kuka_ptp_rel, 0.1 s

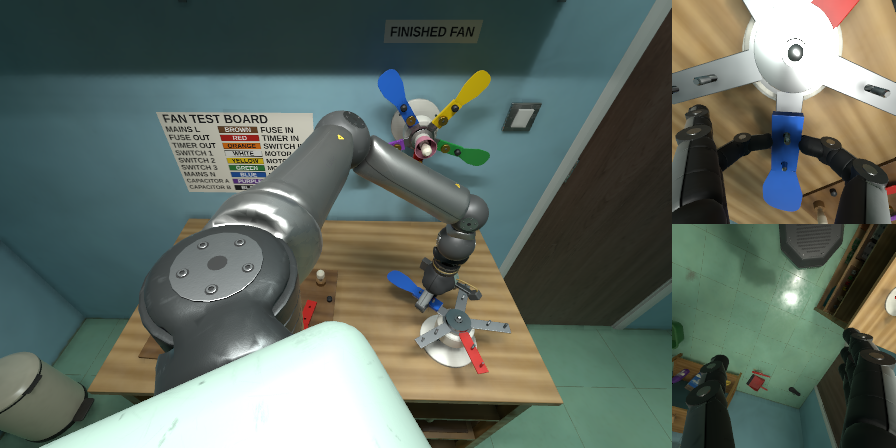R joints -39 143 49 102 -77 37 54, 521 -270 453, 0 0 -100, 0 100 0, 126, tips 0 -75 145, 23 74 147, 0 74 147, -23 74 147. L joints 89 53 -117 93 -63 -4 148, 511 364 102, 0 4 -100, -95 -31 -2, 26, tips 0 24 129, 23 -88 141, 0 -19 131, -23 -88 141. Torso joints 872. Base. Head 64 42. Camera 92 75 785, 32 66 -67, 90 -44 0

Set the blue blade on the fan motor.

L: GRIP(26.7)
